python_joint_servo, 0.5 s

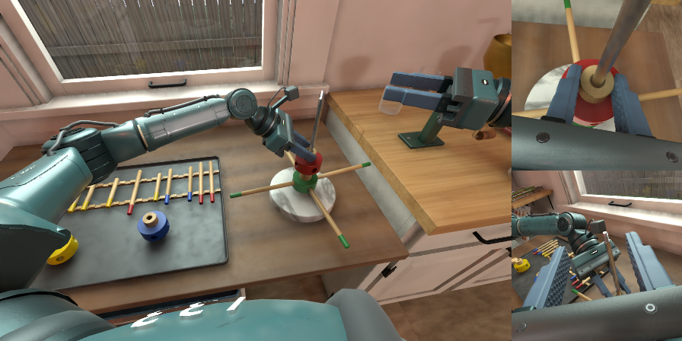R joints 107 46 -116 92 23 38 -107, 542 -55 376, 19 98 -7, 98 -19 0, 56. L joints 62 39 -67 85 100 -49 140, 569 65 174, 26 -76 -60, -94 -33 0, 31. Torso joints 424. Base. Head 21 45. Camera 105 29 554, 66 25 -71, 36 -93 0
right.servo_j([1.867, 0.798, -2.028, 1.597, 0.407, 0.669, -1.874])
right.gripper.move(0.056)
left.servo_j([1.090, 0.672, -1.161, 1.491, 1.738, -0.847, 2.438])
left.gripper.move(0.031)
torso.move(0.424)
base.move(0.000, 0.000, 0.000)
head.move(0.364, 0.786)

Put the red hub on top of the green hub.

left.servo_j([1.091, 0.668, -1.165, 1.483, 1.739, -0.855, 2.442])
left.gripper.move(0.053)
head.move(0.361, 0.785)
